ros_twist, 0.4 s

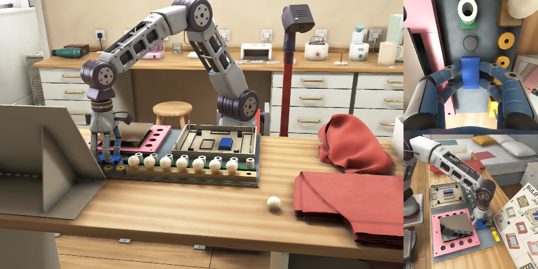R 790 -359 829, 1 0 -100, 100 -1 1, 29, tips 18 -22 146, 18 22 146, -18 22 146, -18 -22 145. Base. Camera 1786 86 1314, -92 -15 -37, -15 99 -2

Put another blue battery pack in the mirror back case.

twist: {linear: {x: -0.023, y: 0.046, z: 0.083}, angular: {x: 0.01, y: 0.03, z: -0.25}}
gripper: {position: 0.014}
thumb: {thumb_x: 0.000, thumb_y: 0.000, thumb_z: 0.000}
index: {index_x: 0.000, index_y: 0.000, index_z: 0.000}
middle: {middle_x: 0.000, middle_y: 0.000, middle_z: 0.000}
ring: {ring_x: 0.000, ring_y: 0.000, ring_z: 0.000}
cmd_vel: {linear: {x: 0.000, y: 0.000}, angular: {z: 0.000}}
